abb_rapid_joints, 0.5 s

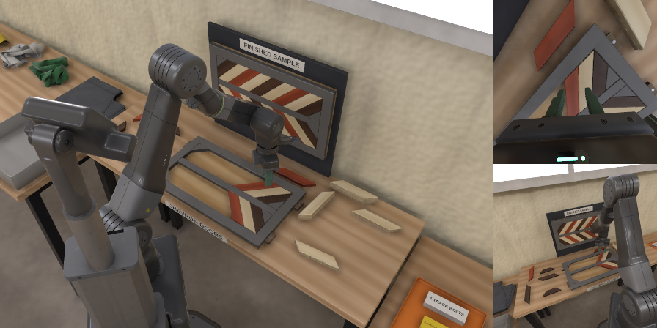R joints 56 41 89 0 51 36, 281 -442 67, -1 0 -100, -100 2 1, 39. Torso joints 478. Base. Camera -690 -170 1124, 70 -15 -70, -21 -98 -1
MoveAbsJ [55.7,40.6,88.7,-0.4,50.7,35.8], vmax, fine, tool0;
g_MoveTo 39.1;
Set_torso [477.9];
Set_base [0.0,0.0,0.0];

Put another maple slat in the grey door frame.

MoveAbsJ [65.9,45.2,76.5,-0.1,58.3,4.5], vmax, fine, tool0;
Set_base [-0.1,0.1,0.0];
